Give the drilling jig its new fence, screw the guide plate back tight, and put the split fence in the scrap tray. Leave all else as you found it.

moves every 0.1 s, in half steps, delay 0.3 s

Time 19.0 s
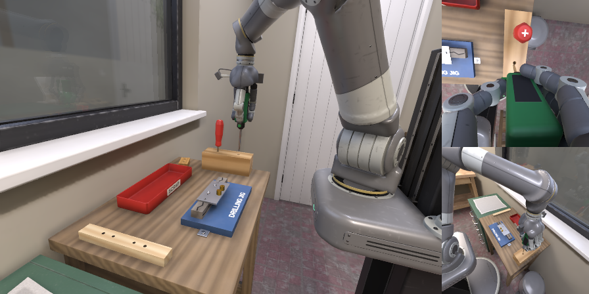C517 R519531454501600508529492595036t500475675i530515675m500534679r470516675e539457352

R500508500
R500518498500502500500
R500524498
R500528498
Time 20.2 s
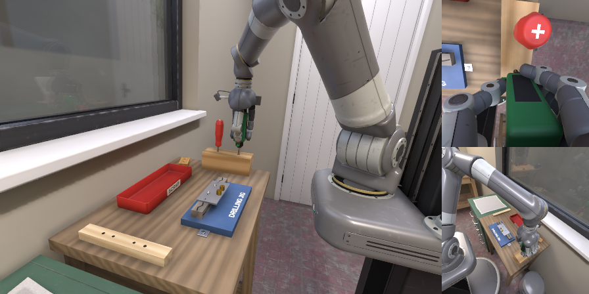C517 R519551454501600509529491595036t500475675i530515675m500534679r470516675e532461353

R500500500t500510497i500499500m500489498r500499500
Rt500501500i500499500m500499500r500499500
Rt500499500i500502500m500501500r500502500
Rt500497500i500503500m500502500r500503500
Rt500497500i500505500m500503500r500505500
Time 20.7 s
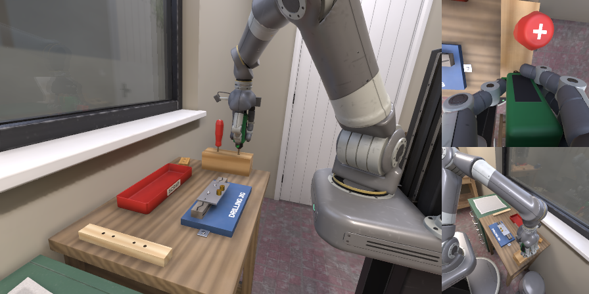C517 R519551454501600509529491595036t500475675i530515675m500534679r470516675e532461353

Rt500491500i500513501m500507499r500513501
Rt500486500i500522502m500513499r500523502
R500498502500500500500i500527502m500513498r500527502
R503506504494502501500t500491500i500525501m500508499r500524501
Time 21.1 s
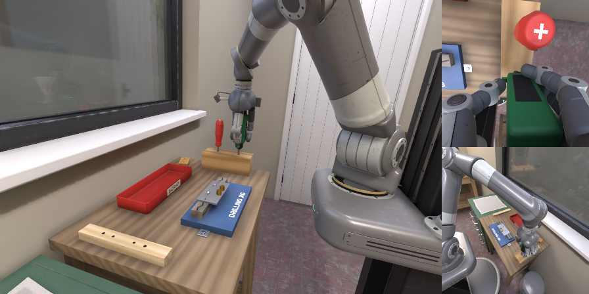C517 R519551454501600509529491595043t500472675i530518675m500538679r470518675e532461353

R503514508488502502500i500510501m500499500r500508501
R502514512488502502500i500499501m500494501r500498501
R502510510492502501500i500494501m500491501r500494501
R503506508504502497500i500495500m500493500
